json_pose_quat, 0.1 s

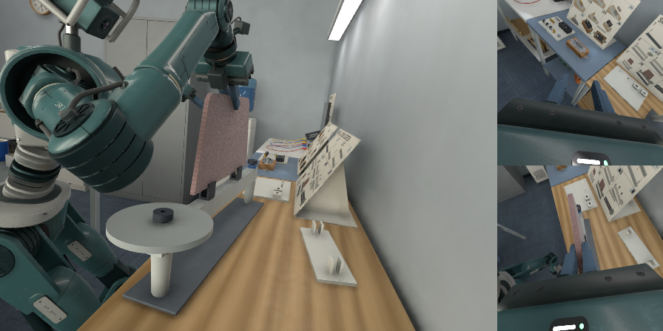R 391 -230 328, 42 57 -71, 81 -59 0, 10. L 443 424 291, 81 13 -57, 16 -99 1, 44. Base. Camera 210 -868 337, 34 91 -22, 94 -33 11
{"right": {"position": [0.391, -0.230, 0.328], "rotation": [0.171, -0.826, -0.418, -0.339], "gripper": 0.010}, "left": {"position": [0.443, 0.424, 0.291], "rotation": [0.035, -0.883, -0.072, -0.462], "gripper": 0.044}, "base": [0.000, 0.000, 0.000]}

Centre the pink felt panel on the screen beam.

{"right": {"position": [0.391, -0.230, 0.324], "rotation": [0.172, -0.825, -0.419, -0.339], "gripper": 0.007}}
